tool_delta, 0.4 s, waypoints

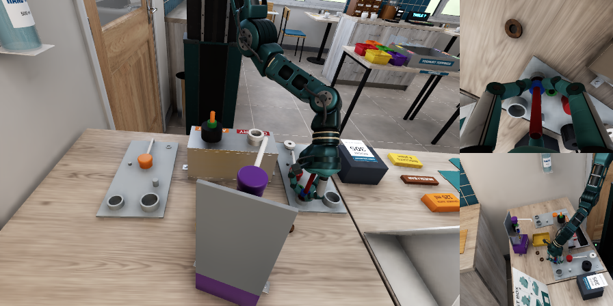R 253 460 428, -2 100 -4, -9 3 100, 20, tips 0 -17 151, 17 10 151, -16 9 151. Base. Camera 505, 6 62 78, 100 -10 0

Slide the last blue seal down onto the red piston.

R499501483499500501485t500521488i473485482m527484481 B500500500
